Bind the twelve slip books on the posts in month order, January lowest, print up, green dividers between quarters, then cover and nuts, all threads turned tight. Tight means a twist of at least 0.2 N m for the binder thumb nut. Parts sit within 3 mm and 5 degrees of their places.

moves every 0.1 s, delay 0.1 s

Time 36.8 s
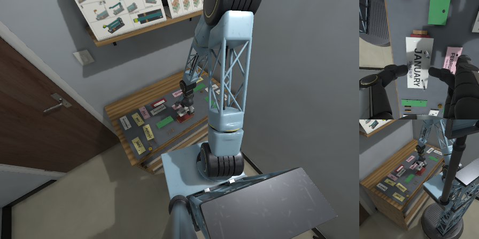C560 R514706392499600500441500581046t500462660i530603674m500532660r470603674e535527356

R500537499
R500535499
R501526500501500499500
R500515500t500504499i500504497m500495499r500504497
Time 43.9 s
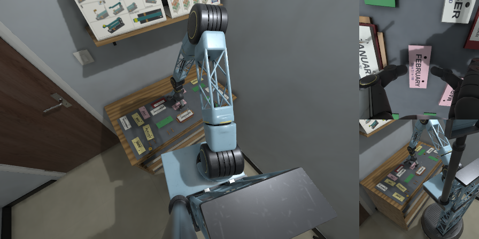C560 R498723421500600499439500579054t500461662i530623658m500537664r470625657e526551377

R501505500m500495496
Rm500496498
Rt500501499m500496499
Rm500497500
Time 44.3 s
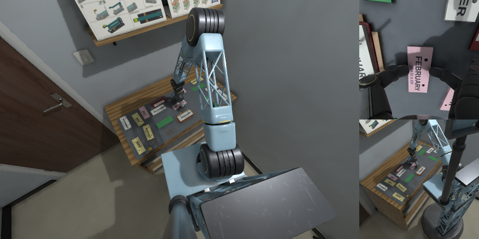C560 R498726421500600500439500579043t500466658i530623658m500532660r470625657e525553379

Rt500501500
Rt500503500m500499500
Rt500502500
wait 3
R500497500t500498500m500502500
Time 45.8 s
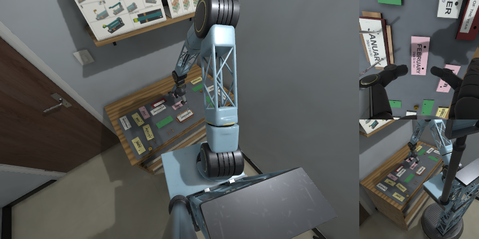C560 R501710424500600500439500579052t500462661i530623658m500538664r470625657e531543372

hold
hold
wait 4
R500506500e501504504
R500513500500501500500e499509508
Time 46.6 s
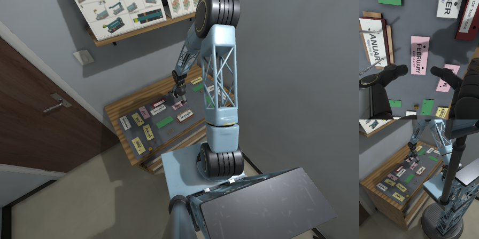C560 R501710424500600500439500579052t500462661i530623658m500538664r470625657e532543372

R501526501e495517513
R500533501e492523516
R500529499e493520514
R500518500t500501498m500498497e494513508
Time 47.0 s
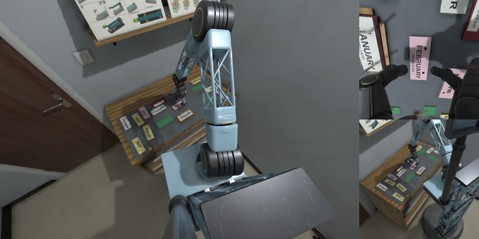C560 R501720424500600499439500580053t500462661i530623658m500538664r470625657e530550377

R500510500t500506497m500495496e496507504
R500506500m500495496e498504502
Rt500503498m500496498e499501501
Rm500496499
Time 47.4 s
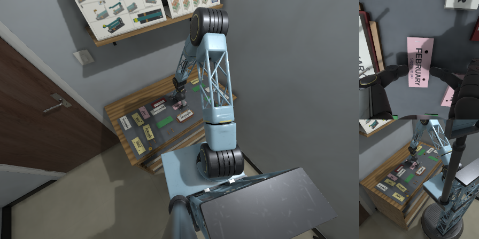C560 R501726424500600500439500580045t500465659i530623658m500534661r470625657e529554380

Rm500497500
Rt500501500
Rt500502500
hold
hold
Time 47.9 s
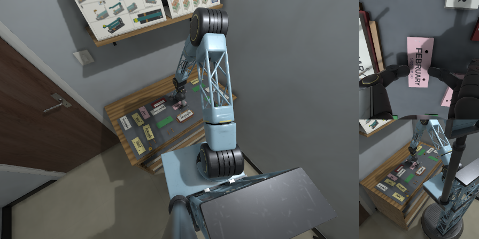C560 R501726424500600500439500580039t500468658i530623658m500530660r470625657e528554380

hold
R500497500t500497500m500504500
R500492500t500493504m500507504
R499482499m500507505
R497474497
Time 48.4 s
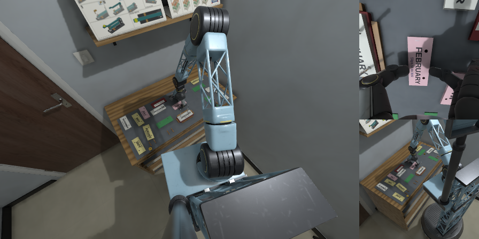C560 R501723424500600500439500580047t500464659i530623658m500534662r470625657e529553379

R493471494t500498501m500502501
R490474492
R491483494
R496492497
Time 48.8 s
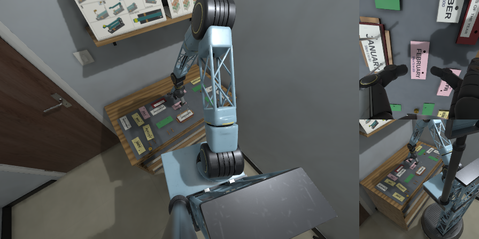C560 R498712422500600500439500580053t500461661i530623658m500537664r470625657e529544373

hold
R500500500
hold
hold
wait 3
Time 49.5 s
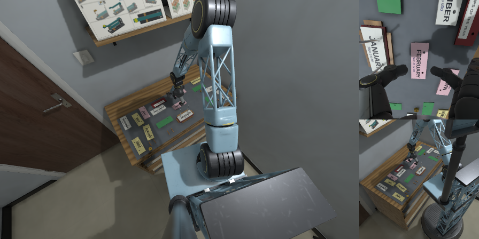C560 R498711421500600500439500580053t500461661i530623658m500537664r470625657e529543372

R500505500
R500513500
R500525500
R500533500
R500529500
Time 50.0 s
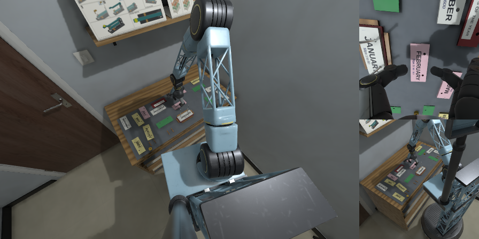C560 R498717421500600500439500580053t500461661i530623658m500537664r470625657e527547374

R500518500t500502498m500498497
R500509500t500506497m500495496
R500505499
R500503500t500503497m500496498
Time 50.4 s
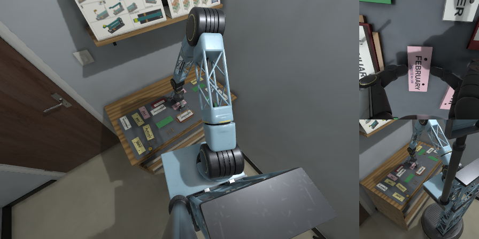C560 R497726422500600500439500580049t500463660i530623658m500535662r470625657e525553379

Rt500500499m500501500
Rt500498502i500501499m500498499r500499501
Rt500500502i500497503m500495498r500493506
R500499500t500502500i500492506m500494497
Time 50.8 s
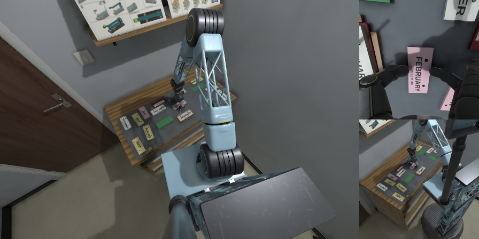C560 R497727421500600500439500580046t500464658i530623659m500534661r470624657e525554379

R500495500t500504498i500490508m500494498r500492506
R500489500t500504497r500492506
R500474499i500492505r500492506
R501460498i500492505r500492505
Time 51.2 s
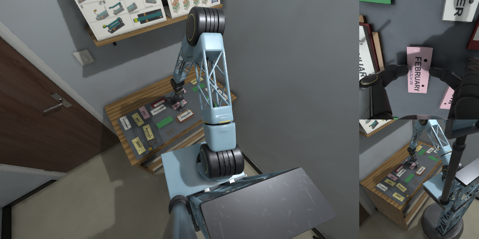C560 R497724421500600500439500580046t500463659i530614666m500533660r470615664e525552378

R503451493i500493505r500492505e516464474
R506449485i500492505r500492505e518461469
R511450473i500494503r500492505e521459463
R515453462500501500500i500499500r500492505e522458458
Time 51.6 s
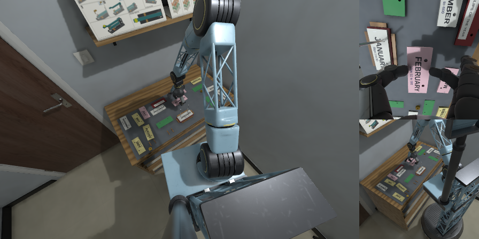C560 R499706418500600500439500580046t500463659i530606672m500533660r470606671e531538367

R519462453499502500500i500499500r500494503
R521473449499502500500i500496502
R518486455
R515496465499501500500i500496502r500498501
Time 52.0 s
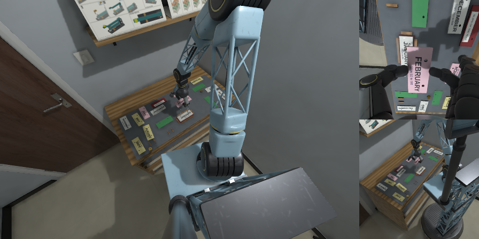C560 R506689400500600501441499581046t500463659i530601674m500533660r470598675e538521349

R509504479
R504507490
R501505496i500498501r500498500
R500502499499500499500
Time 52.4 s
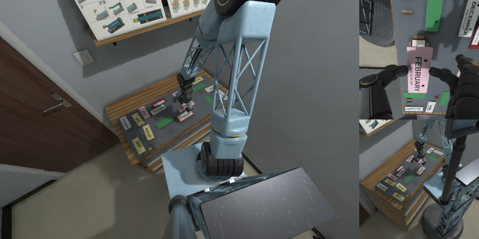C560 R511689390499600501442499581046t500463659i530598675m500533660r470596676e539518344

hold
hold
hold
hold
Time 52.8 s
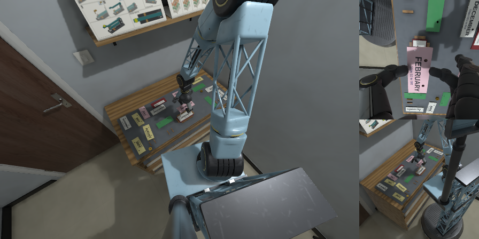C560 R511690389500600500442500581046t500463659i530596676m500533660r470594676e538518345

hold
R500503500
R500507500
R500508500
R500507500
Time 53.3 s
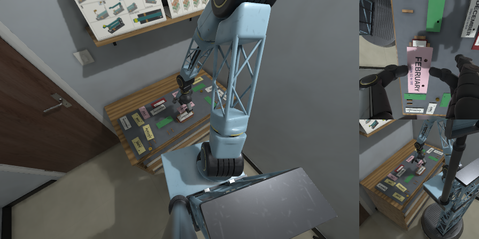C560 R511692389500600500442500581046t500463659i530596676m500533660r470594676e538519346

R501506500
R500507500
R500505500
hold
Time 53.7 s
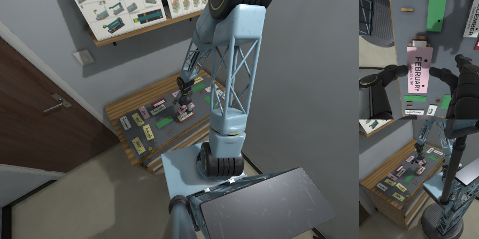C560 R511695389500600500442500581046t500463659i530596676m500533660r470594676e537521348

hold
R500504500
R500510500
R500521500
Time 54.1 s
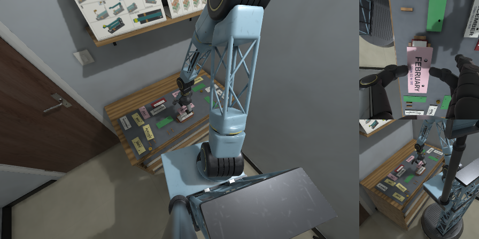C560 R511696389500600500442500581046t500463659i530596676m500533660r470594676e536521349

R500530500
R500535500
R501536500
R500536499
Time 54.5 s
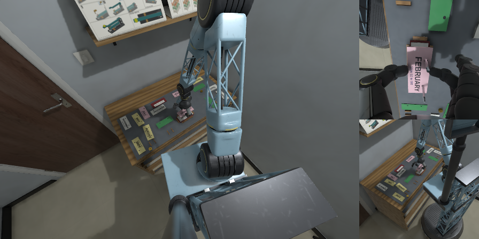C560 R511709389500600499442501581046t500463659i530596676m500533660r470594676e531529358

R500533500
R500524500
R500514500t500503499m500495498
Rt500501500m500498500
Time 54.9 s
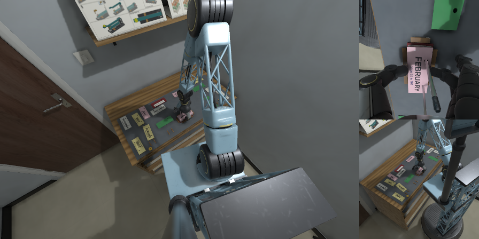C560 R511721389500600499442501581046t500463659i530596676m500533660r470594676e525539367

R500500500t500500501m500501500
Rt500499501
R500498500t500499502m500502500
Rt500497504i500513493m500504504r500513493
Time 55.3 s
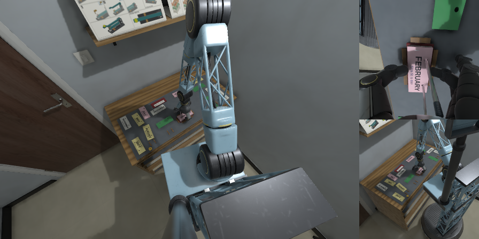C560 R511722389500600500442500581047t500463659i530596676m500534660r470594676e523540368

Rt500498502i500517490r500517491
Rt500499501i500516490r500521488
Ri500514490r500514491
R501499499i500513490r500512491
